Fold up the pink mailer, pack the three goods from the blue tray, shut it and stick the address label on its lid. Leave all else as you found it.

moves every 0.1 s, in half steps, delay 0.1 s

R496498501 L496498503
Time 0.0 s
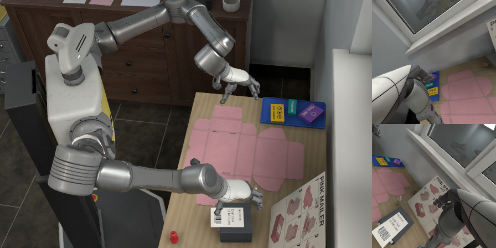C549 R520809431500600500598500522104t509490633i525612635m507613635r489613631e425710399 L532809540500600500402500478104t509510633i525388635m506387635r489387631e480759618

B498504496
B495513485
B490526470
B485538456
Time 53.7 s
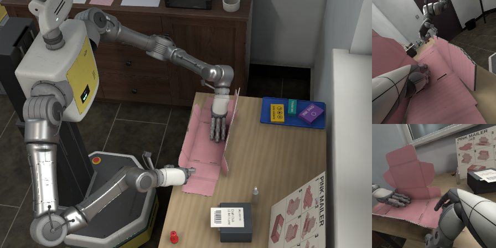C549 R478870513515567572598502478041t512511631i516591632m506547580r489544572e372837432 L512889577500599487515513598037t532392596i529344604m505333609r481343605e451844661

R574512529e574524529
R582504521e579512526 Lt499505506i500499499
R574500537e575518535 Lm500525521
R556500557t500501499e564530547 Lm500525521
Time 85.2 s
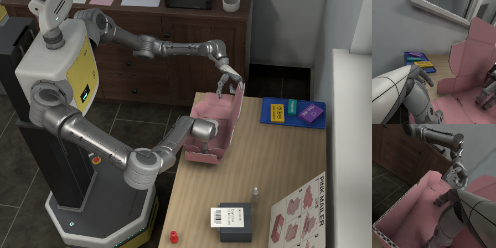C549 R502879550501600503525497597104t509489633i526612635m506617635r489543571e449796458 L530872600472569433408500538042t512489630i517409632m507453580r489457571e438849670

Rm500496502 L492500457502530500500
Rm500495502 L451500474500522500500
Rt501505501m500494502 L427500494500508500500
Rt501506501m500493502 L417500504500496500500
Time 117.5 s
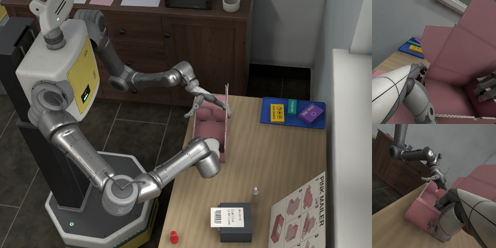C549 R501872525502597524512476596006t516537632i525559634m506560632r489547559e434800441 L502871571495558419402483494104t506539614i524357612m506357612r488357608e404872643

R499500506486500503500t503530487i497484494m500487494 Lt500500501i501502501
R498502500506500501500t503531487m501488495 Lt500500501
Rt503532486i498486494 Lt500499500i501502502
Rt503532486m499489495 Lt500501499i501502502
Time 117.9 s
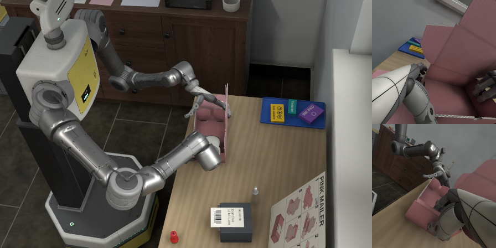C549 R501872525501598521512479597005t516537633i525558634m507558633r489547560e435798441 L502871571495558419402483494104t506539616i525357611m506357612r489356608e404872643

Rt503531486 L500500498t500501499
Rt503531486
Rt502528488i498487494m500490495 L500498500
Rt501523491i498489496m501492496 L501492516502502498500
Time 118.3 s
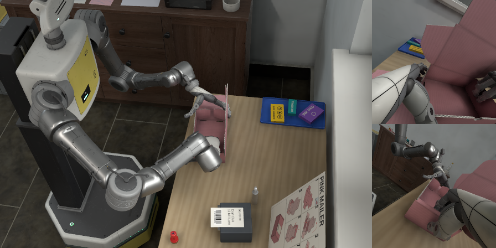C549 R501872525501598522512479597005t516537633i524558634m506558633r489547560e435798441 L502871571495558419402482494104t506539615i525357612m506357612r489356608e404872643

Rt501520493i499491496m501494497 L505488532501504494500t500501499
R499506504t500517494i499492497m500495498 L507486543500506492500
R497508505496502501500t500515495i499493497m499496498 L506486544500506492500i500499499
R497510503t500514496 L506484544500504492500
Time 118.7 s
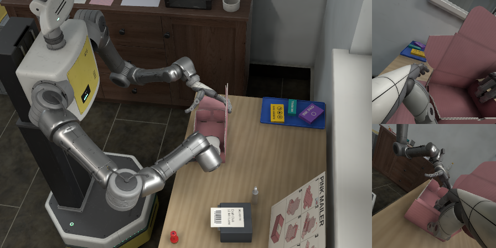C549 R501872526501598521513479597006t516536633i525558634m507559633r489547561e435798442 L503868579495559419401488497104t506539614i525359613m506357612r489357608e405870651

R496512501496500501500t500513496i498494498m500497499 L507486539500504492500t500499500
R496512491t500513496m500497499 L504490528t500499500i499499499
R493510479t500512496i499495498 Lt500501500
R491510469t500511497i499494498 L500498500t500501499
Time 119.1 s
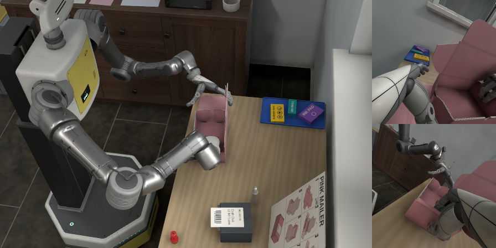C549 R501872525501598519512481597006t517538633i525559635m507560633r489547560e435797441 L504866585495559419400491499104t506538615i525358612m506357612r489357608e405869656

R491510467t499509497 Lt500501499
R491508477t499508498
Rt499508498
Rt499508498
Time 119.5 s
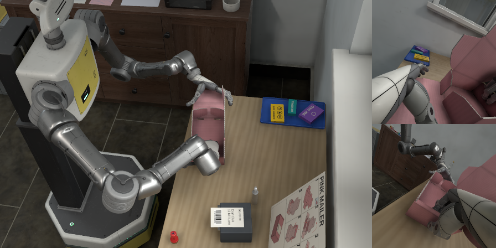C549 R500872520501598519513481597005t517538633i525559635m507560634r489547560e433797439 L505866584495559419400491499104t506539615i525357612m506357612r489357608e405869656

Rt499508498
R498506498t499508498
R498506502t499508497
R497508507t499508497
R498508509t499508497e510496508
R498508511t499509497e510500510
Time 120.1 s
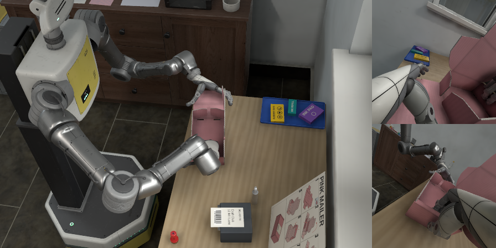C549 R500872521501598519513481597005t516537633i525558635m507559633r489547560e434797439 L504866584495559419400491499104t506539615i525357612m506357612r489357608e405869656

Rt499510497i499496498
Rt499511497m500498499
Rt499511497i500497499
Rt499511497
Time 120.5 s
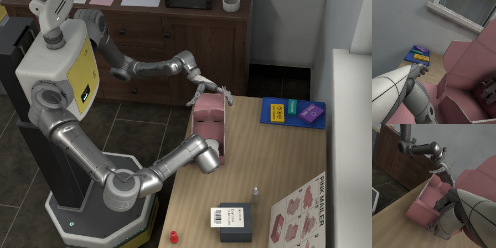C549 R500872522502598518512482597006t516536633i525557634m507559633r489547560e434796440 L504866584495559420400491499104t506539615i525357612m506357612r489357608e405869656

R497508503t499511497
R497508507497500503500t499511497
R498506511492500502500t499511497
R499506513492500502500t499511497
R499506513492500502500t499511497
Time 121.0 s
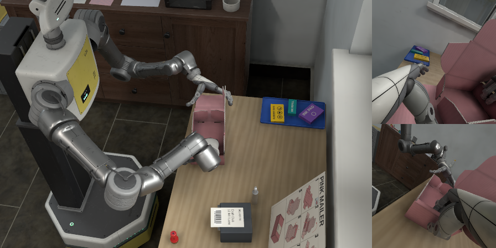C549 R501872523501599515512485598005t516536633i525558635m507559633r489547560e436794441 L504866584495559420400491499104t506539615i525357612m506357612r489357608e405869656

R498506509t499511497
Rt499511497
Rt499510497
Rt499510497
Rt499510497
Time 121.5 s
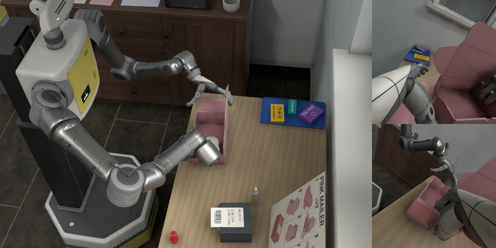C549 R501872524501599511512488599005t516537633i525558635m507559633r489547560e437793442 L505866584495559419400491499104t506539615i525357612m506357612r489357608e405869656

Rt499510497 Lt500498502i499504505m500508504r500502501
Rt499510497 Lt501490509i496512513m498539510r498522511
Rt499510497 Lt502481514i493522519m499576495r498571507
Rt500510497 Lt502475515i493522516m500581469r499592475
Rt500510497 Li496520510m501553463r502570456
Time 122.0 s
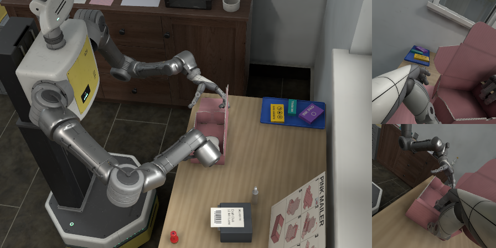C549 R501872524501599512512488599005t516537633i525558635m507559633r489547560e437793442 L504866584495559419400491499101t507521628i518376630m505432609r487427614e405869656

Rt500510497 Lt501489505m501520475r502529459
Rt500510497 Lm501504491
Rt500510497 Lm501502494r501502493
Rt500510497 L501498504500504500500t500498501i499507502
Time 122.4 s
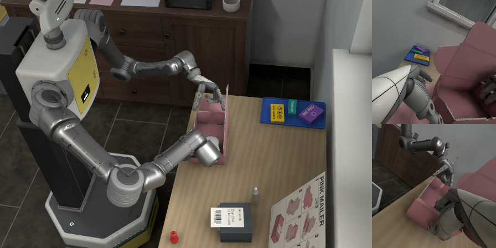C549 R501872524501599511512488599005t516537633i525558635m507559633r489547560e437793442 L504866584495559419400491499074t509510633i517387634m507452583r489456573e405869656

Rt500510497 L506494519507514496500t501495501i500511502
Rt500510497 L512490536512526491500t501492501i500513501r500500499
Rt500510497 L517488548516534488500t501490500i500511500
Rt500510497 L517486550516534490500t502490500i500510497
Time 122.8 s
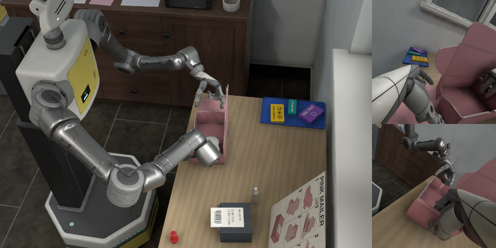C549 R501872524501599511512489599005t516537633i525558635m507559633r489547560e437793442 L506865591486565426401496514058t510502634i516402636m507453580r489457571e412862668

Rt500510497 L515486548516534490500t502490499i500510493
Rt500511497 L514486544516534488500t502490496i500510491
Rt500510497m499499500 L512490538515534486500t502490493i500509491
Rt500511497 L509494531515534486500t503490490i500504495e541462528
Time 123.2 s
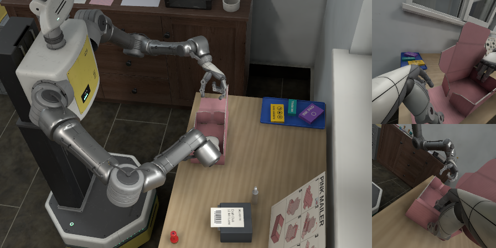C549 R501872524501599511512489599006t516537633i525558635m507559633r489547560e437793442 L509863600475575439407501538037t513488630i516416626m507453580r489457571e422851680

Rt500511497 L507500523513534483500t502491492i500504497
Rt500511497m500498499 L505502515510534481500t500497500
Rt500510497i499495498 L503504512510532481500t499503502i500500499
Rt500510497 L500506510510532481500t500501498i500501500
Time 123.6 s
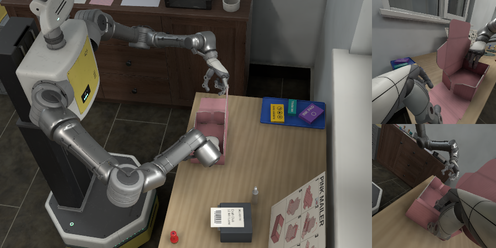C549 R501872524501599511512489599005t516537633i525558635m506559633r489547560e437793442 L510864605472583452420508559030t514482626i517419623m507453580r489457571e428845684

Rt500511497 L499508506508532480500t501498496
Rt500511497i499496498 L499508506508534480500t501495497
Rt500511497 L499508504508534480500t500496500i500504499r500500499
Rt500511497 L499510504508532480500t500499500i500499500r499500500
